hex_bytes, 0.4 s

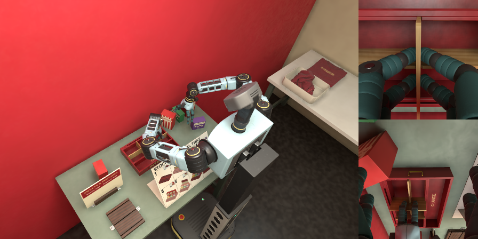R 148 1351 1113, -16 98 -14, 65 0 -76, 112, tips 19 -66 131, 19 66 131, -19 66 131, -19 -66 131. L -35 1479 997, 0 100 0, -77 0 -64, 0, tips 19 7 130, 19 -6 130, -19 -6 131, -19 7 130. Base. Camera 1548, 7 78 62, 100 -9 0

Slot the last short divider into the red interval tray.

8008008008008008000008008008008008008008008008008008008007FF802869800800800FFF800800800800800800800800800800800800800800800
